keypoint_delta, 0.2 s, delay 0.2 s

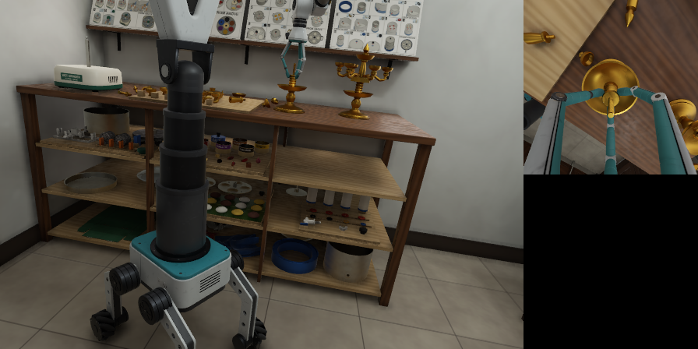R 151 57 1568, 0 100 0, 100 0 4, 29, tips 0 -22 200, 19 10 200, -18 10 200. Base. Camera 1016, 3 33 94, 100 -10 0

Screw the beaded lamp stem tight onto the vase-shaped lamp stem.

R500500499536499528465500475t500531488i465481483m532480484 B500500500
